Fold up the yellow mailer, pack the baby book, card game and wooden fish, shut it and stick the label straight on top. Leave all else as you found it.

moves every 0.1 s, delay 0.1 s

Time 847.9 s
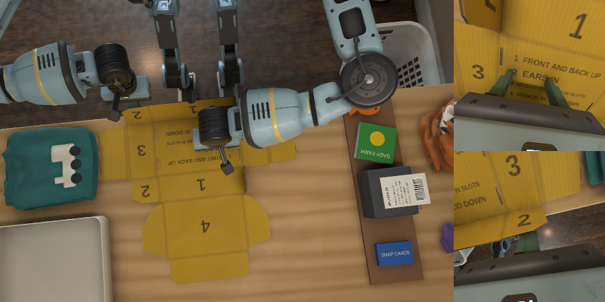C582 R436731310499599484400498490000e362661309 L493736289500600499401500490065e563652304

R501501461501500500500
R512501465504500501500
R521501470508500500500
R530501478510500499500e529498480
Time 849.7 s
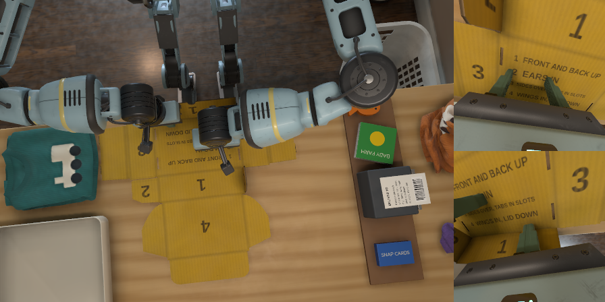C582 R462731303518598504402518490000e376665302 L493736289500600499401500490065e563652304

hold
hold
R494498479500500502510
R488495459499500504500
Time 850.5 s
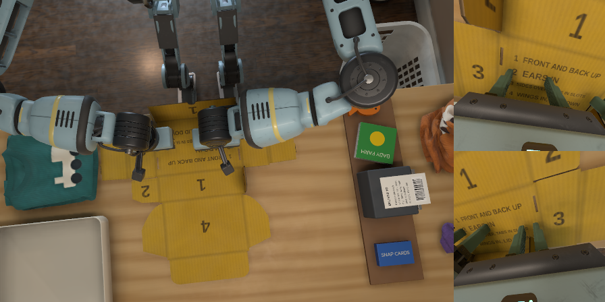C582 R455729283509600503401509490027e377658299 L493736289500600499401500490065e563652304

R484503468499499503500e501496499
R483504470500500502523
R483504470500500502500
R484506471500500502516
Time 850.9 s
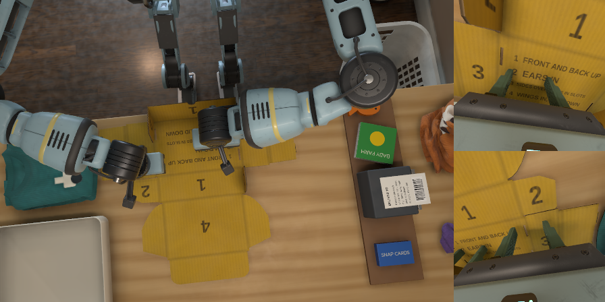C582 R448730269504600502401504490064e378657299 L493736289500600499401500490065e563652304

R487507475
R489509480499500501500
R494512489
R498513496
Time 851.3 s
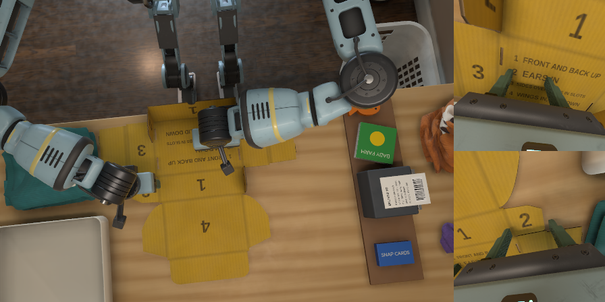C582 R443733259502600502401503490076e379659298 L493736289500600499401500490065e563652304

R500509499
R500504499
hold
hold
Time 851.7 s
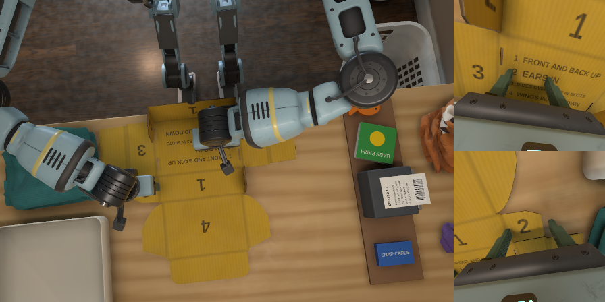C582 R443735259503600501401503489076e379659299 L493736289500600499401500490065e563652304

R503502499
R506501500
R509501501
R509501501
R506501501
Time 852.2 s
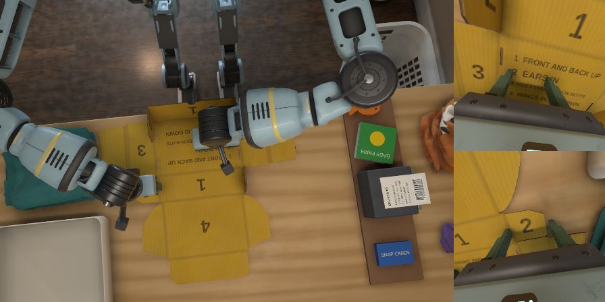C582 R445735260503600501401503490076e381660298 L493736289500600499401500490065e563652304

hold
R503501500501500500500
hold
hold
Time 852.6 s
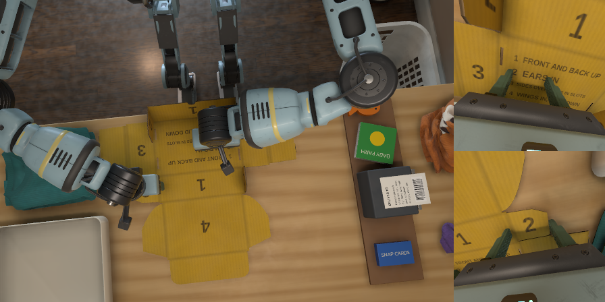C582 R446735260502600502401502490077e382660298 L493736289500600499401500490065e563652304

R502499500
R502496500
R502491500
R504488500e499491498
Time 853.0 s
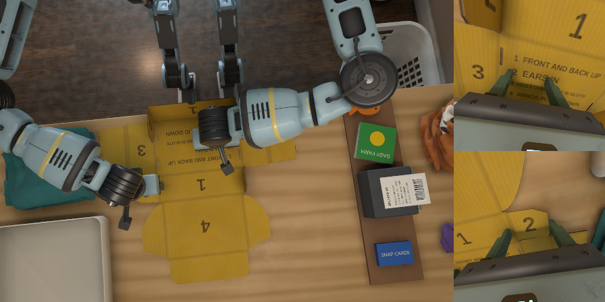C582 R446734260501600502401502490077e381659297 L493736289500600499401500490065e563652304

R505486499
R505485498
R507484499
R510483500500500499497
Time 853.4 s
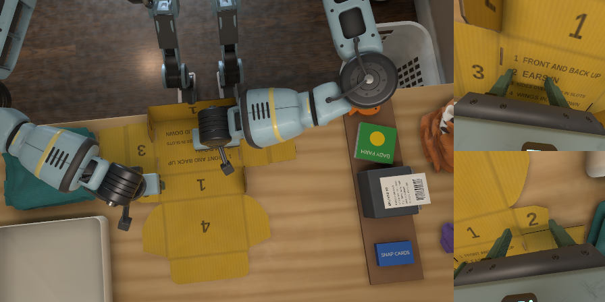C582 R448727260502600502401502490076e382655296 L493736289500600499401500490065e563652304

R514483500500500497500
R518485501501500495490
R523492501501500493500
R526501501501500491486
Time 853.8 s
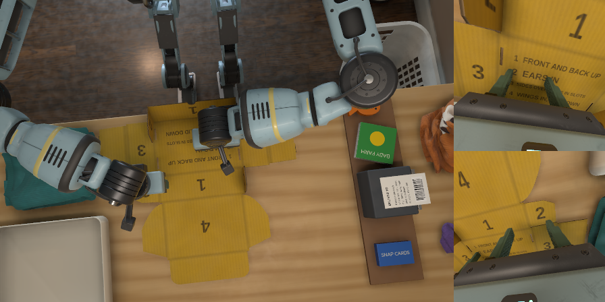C582 R455720261507600502401508490063e384654295 L493736289500600499401500490065e563652304

R526509502501500491500e509508498
R526514502501500491492
R523518501501500492500
R518521501501500493500
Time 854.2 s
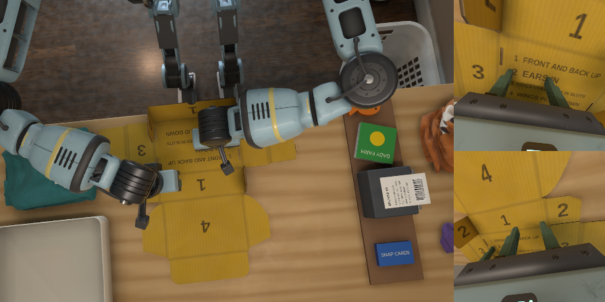C582 R466724262520598504403521490041e388659295 L493736289500600499401500490065e563652304

R513521501
R508518500500500498500
R504511499
hold
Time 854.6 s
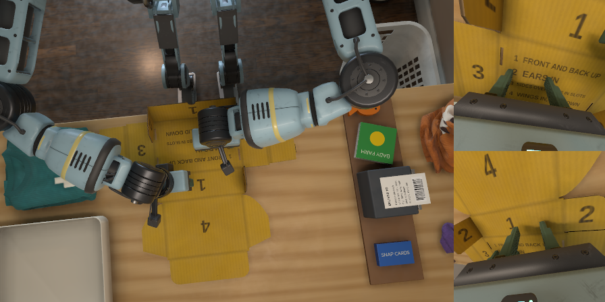C582 R471732263526597504404526490041e390664295 L493736289500600499401500490065e563652304

hold
hold
R479496497500500505513
R458491495499500510526
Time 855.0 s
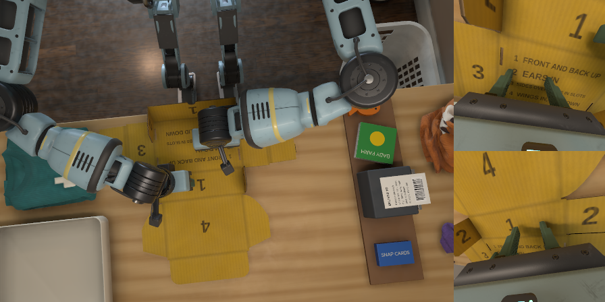C582 R468731262523597504403523490042e389663296 L493736289500600499401500490065e563652304

R449494493499500512500e477483504
R450502494499500512519e480487505
R456506494500500510500e484493505
R465509495500500508500e488497504
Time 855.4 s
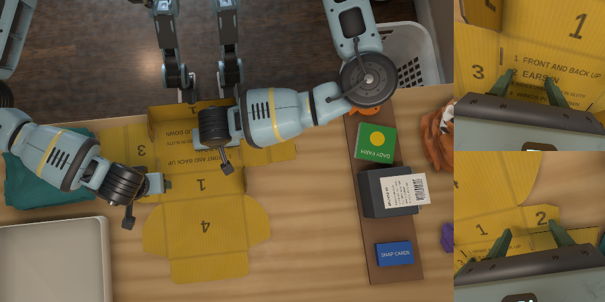C582 R447731260507600502401507490076e380658298 L493736289500600499401500490065e563652304

R480512497500500505500
R493513499
R499510499
hold
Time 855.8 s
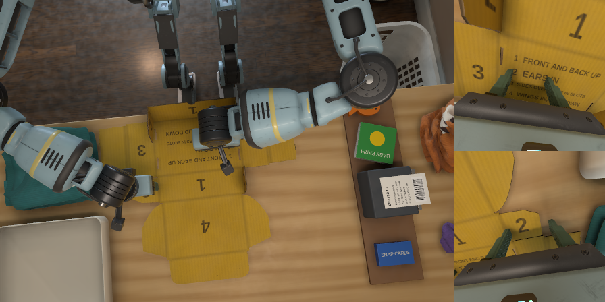C582 R442735260502600502401502490076e378659298 L493736289500600499401500490065e563652303

hold
R504500499
R507498500
R509498501
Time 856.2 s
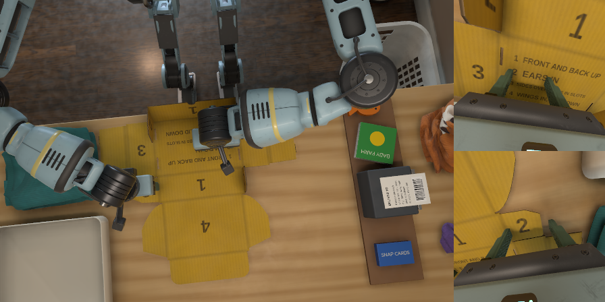C582 R443734260502600502401502490076e379659298 L493736289500600499401500490065e563652304

R510500501
R512501501
R511501501
R506501501
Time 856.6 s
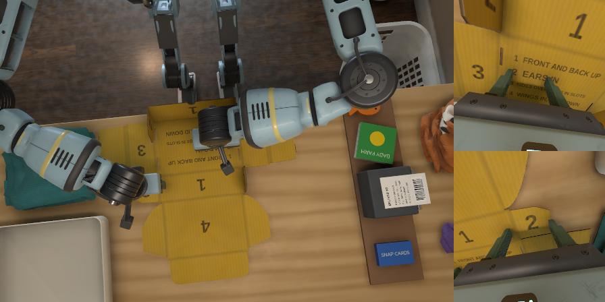C582 R447734261502600502401502490076e382659297 L493736289500600499401500490065e563652304

R502501500
hold
hold
R502502499
R504503499
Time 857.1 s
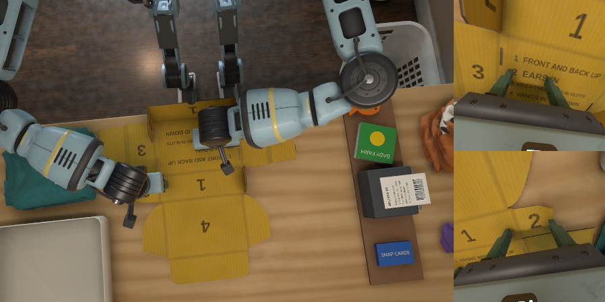C582 R449734261502600502401502490076e383659297 L493736289500600499401500490065e563652304

hold
R501502499
hold
hold
R491501498
